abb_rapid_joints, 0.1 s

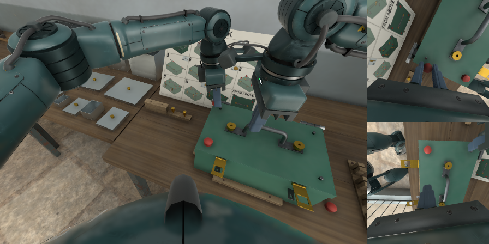R joints 99 46 -79 126 -74 100 -1, 335 -152 1022, -1 0 -100, 99 -13 -1, 0. L joints 95 -1 -92 65 101 -80 148, 494 -104 956, -3 -20 -98, -99 12 0, 22. Torso joints 359. Base. Head 0 48. Camera 108 0 1285, 67 0 -74, 0 -100 0
T_ROB_R: MoveAbsJ [98.8,46.3,-79.2,126.2,-74.4,100.4,-0.9], vmax, fine, tool0;
T_ROB_R: g_MoveTo 0.0;
T_ROB_L: MoveAbsJ [94.5,-1.1,-91.9,64.8,101.3,-80.3,148.1], vmax, fine, tool0;
T_ROB_L: g_MoveTo 22.0;
Set_torso [358.7];
Set_base [0.0,0.0,0.0];
Set_head [0.0,48.1];

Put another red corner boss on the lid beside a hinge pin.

T_ROB_R: MoveAbsJ [98.8,46.2,-79.2,126.1,-74.4,100.4,-0.8], vmax, fine, tool0;
T_ROB_R: g_MoveTo 0.2;
T_ROB_L: MoveAbsJ [93.4,-4.5,-92.3,60.2,100.6,-79.3,146.8], vmax, fine, tool0;
T_ROB_L: g_MoveTo 0.0;
Set_head [0.1,48.0];
